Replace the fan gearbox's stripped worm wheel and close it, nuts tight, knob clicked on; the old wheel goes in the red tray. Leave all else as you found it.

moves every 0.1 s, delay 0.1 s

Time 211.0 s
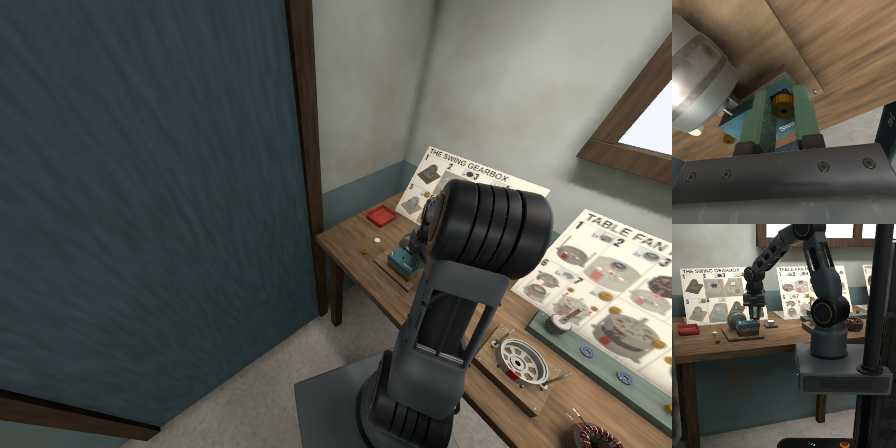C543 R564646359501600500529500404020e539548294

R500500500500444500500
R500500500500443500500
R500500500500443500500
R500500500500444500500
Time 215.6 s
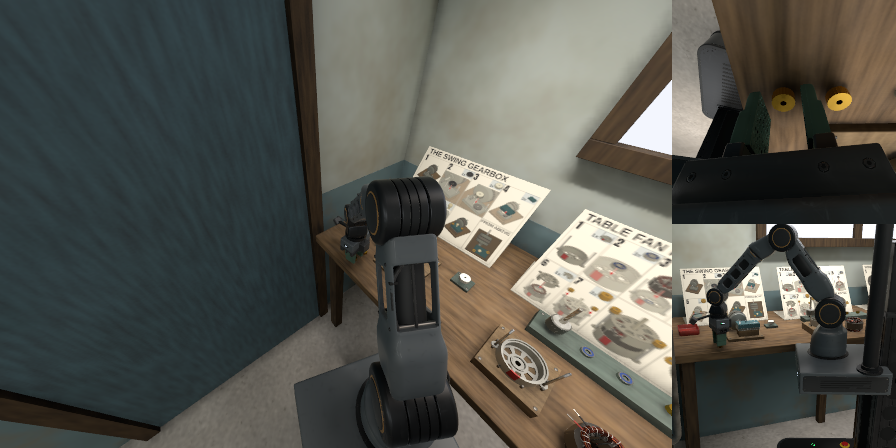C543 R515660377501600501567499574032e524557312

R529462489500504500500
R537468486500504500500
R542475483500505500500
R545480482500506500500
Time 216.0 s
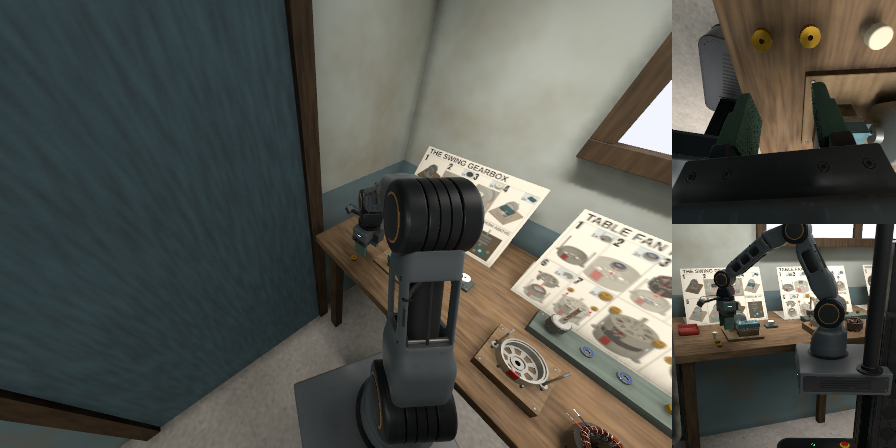C543 R526645373501600501571499571055e528550301

R547487481499506500500
R548493482499506500500
R544503483500505499500
R537512486500504499500
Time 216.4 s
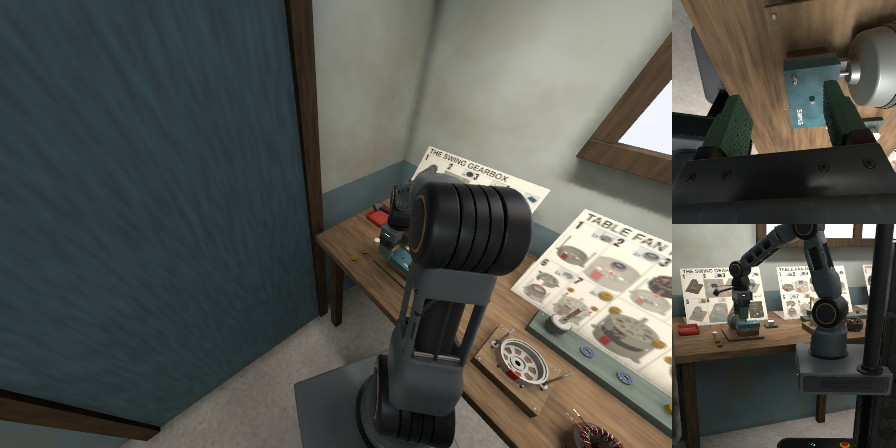C543 R546639365500600501576499564069e534547292

R523520492
R510524497
R502523499500501500500
R500519500
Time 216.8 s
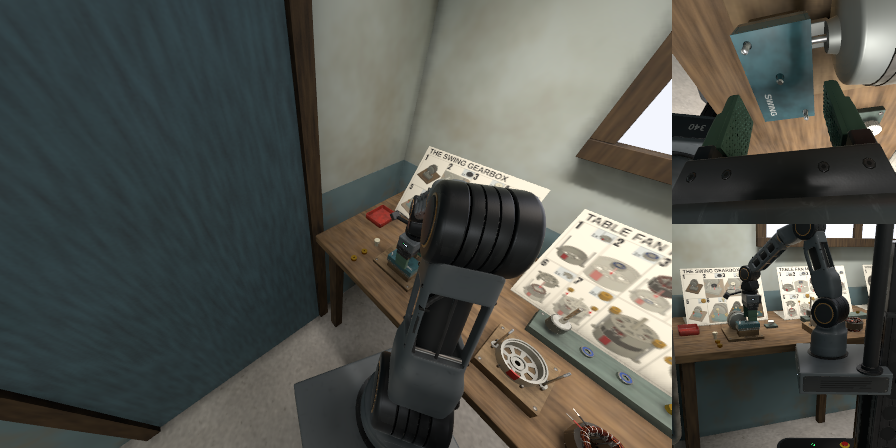C543 R556646361501600501579499562069e537548294

R500511500
hold
hold
R500500500500500500460
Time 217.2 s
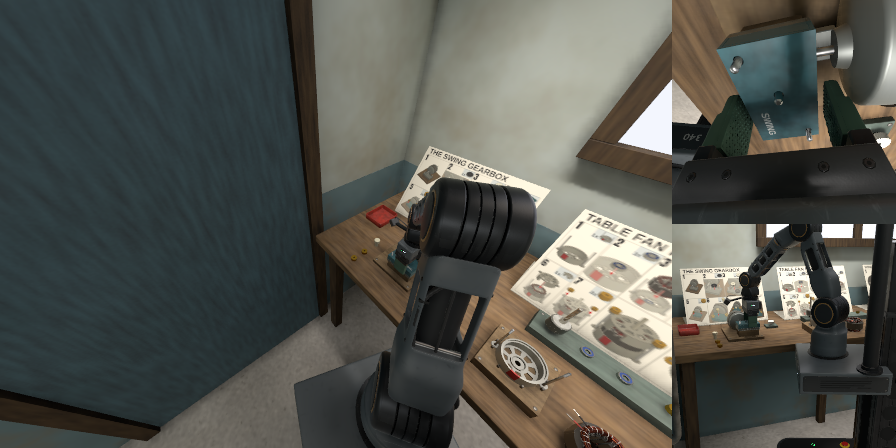C543 R557651361501600501579499561069e538549297

R500500500500500500460
R500500500500500500460
hold
R500500500500500500460
R500500500500500500460
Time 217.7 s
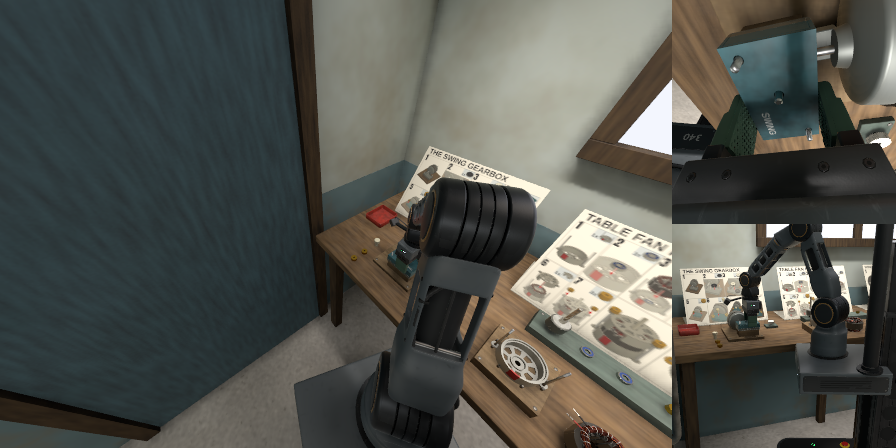C543 R557651361501600501579499561058e538549297

R500500500500500500490
R500500500500500500490
R500500500500500500490
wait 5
R500490500
R500480500
R499474501
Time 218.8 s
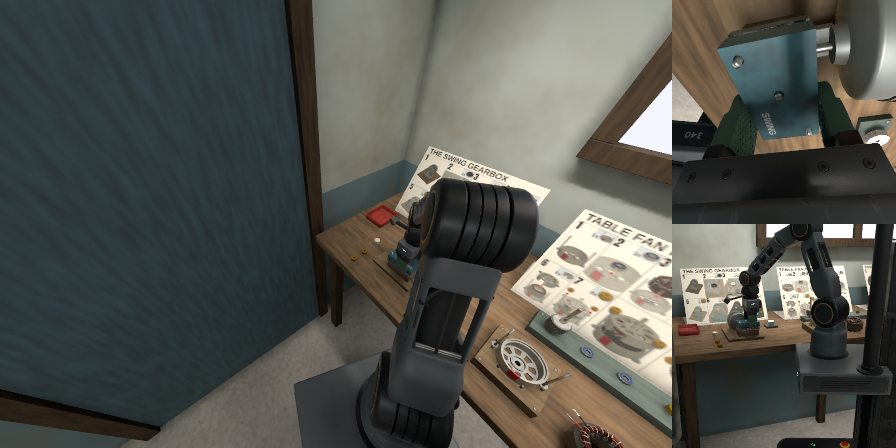C543 R557648361501600501579499561057e538548296

R495474504
R484478512
R471485521
R461495529
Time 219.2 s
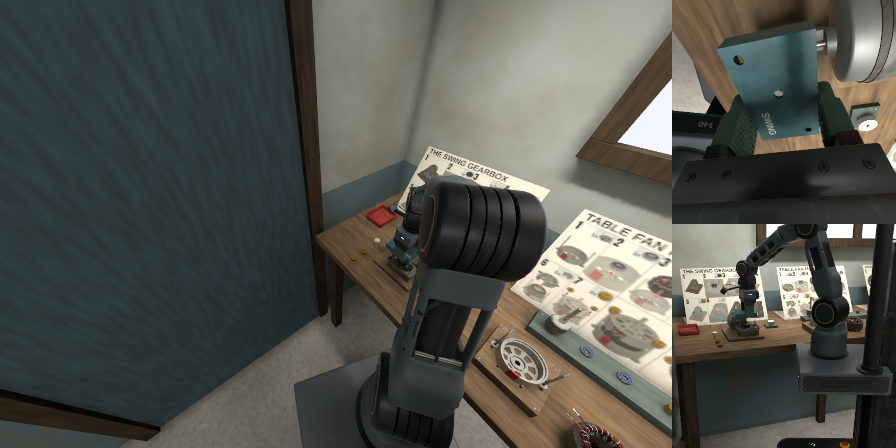C543 R553639363501600501579499561057e535547292

R457503533
R456509534500500500500
R456514533
R456518532
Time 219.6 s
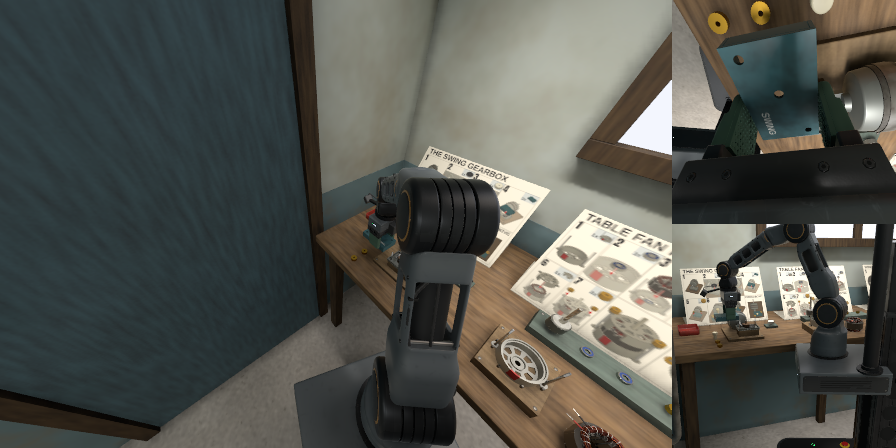C543 R536639376501600501579499561057e531550301

R458522531
R461528530
R464532528
R473535521
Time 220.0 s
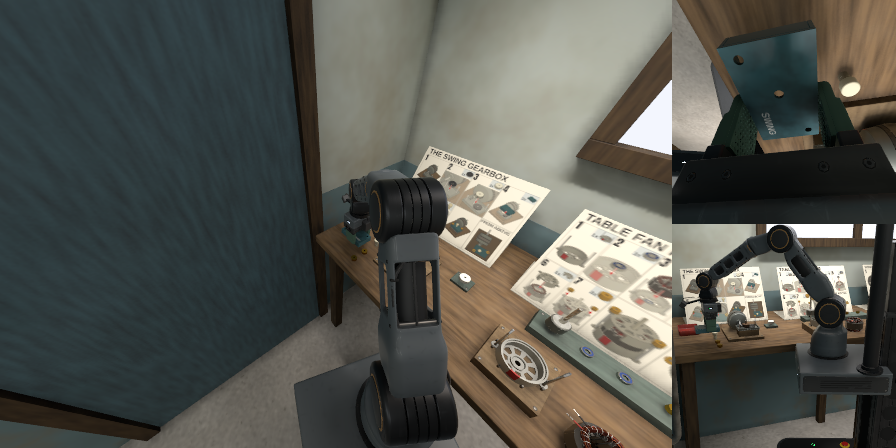C543 R516650390501600500579499561057e525558315

R482536514
R491529507
R497519503501500500513
R500509500
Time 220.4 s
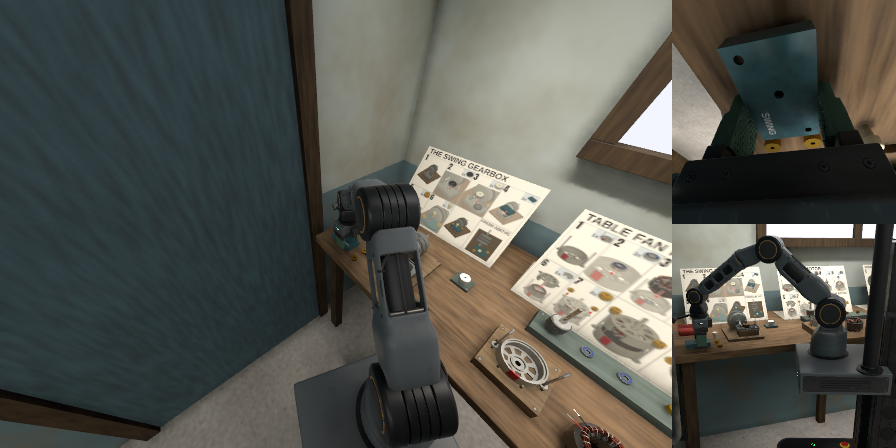C543 R509663396501600501579499561057e520568324

R501503500
hold
hold
hold
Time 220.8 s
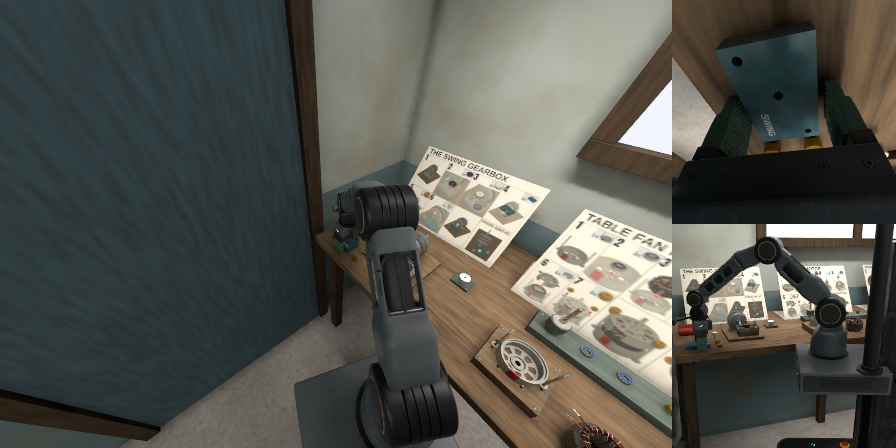C543 R509664396501600501579498561070e520568325

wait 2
R500490500
R502479498500500500473
R512470491
R523469484
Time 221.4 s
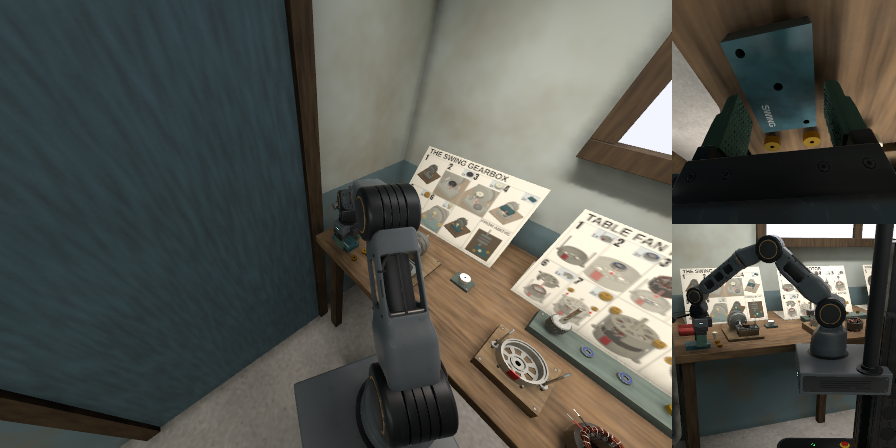C543 R509660395501600501579498561070e521566324

R532471477
R537476473499500500500
R541480471
R543484470
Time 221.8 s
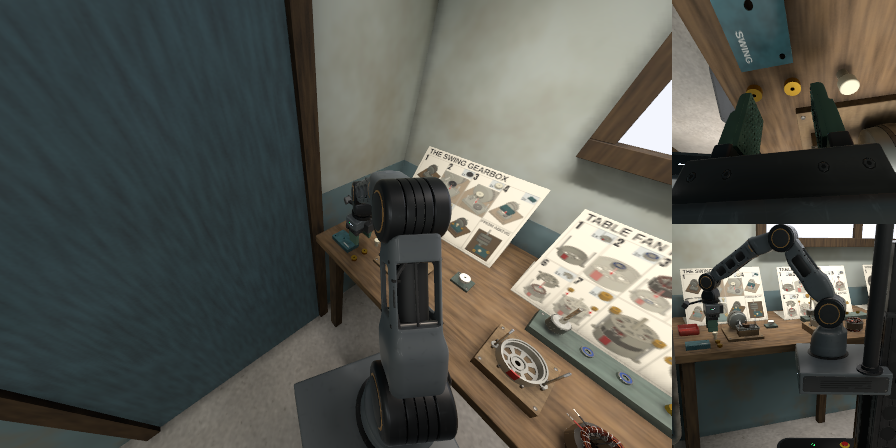C543 R522648387501600501579498561043e527557313

R543487469
R543489469
R543493469
R541497471
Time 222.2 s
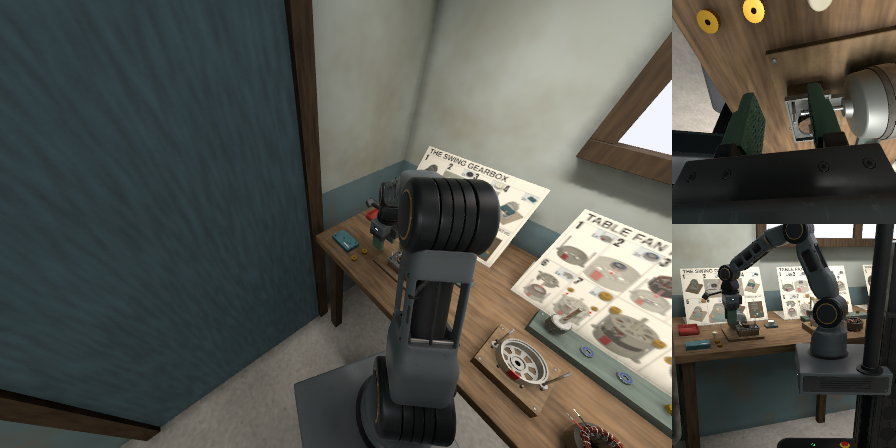C543 R540642374501600501579499561043e533550301

R531503478
R520507485
R509506493
hold
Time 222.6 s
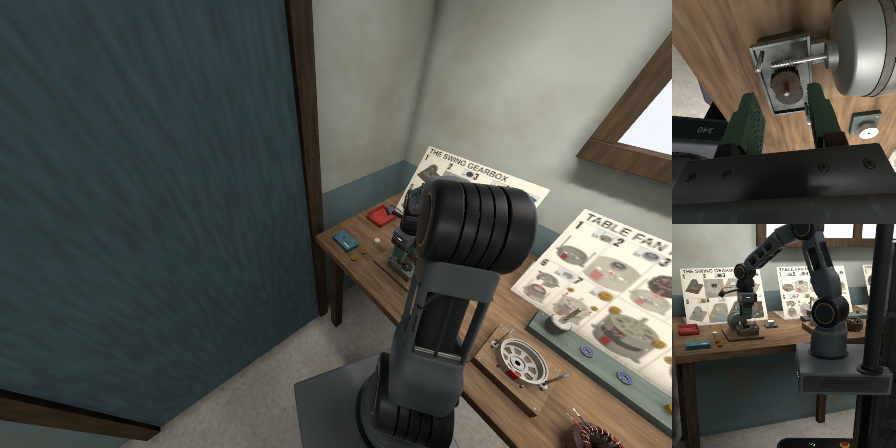C543 R553643364501600501579499561043e536548294

R501501500
hold
R500502500
R500509500
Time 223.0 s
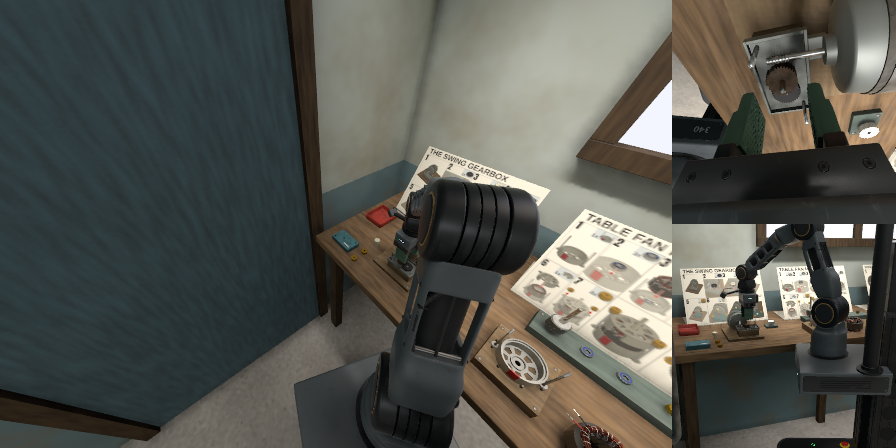C543 R554643364501600501579499561043e536548295

R500517500
R500520500
R500517500
R500510500
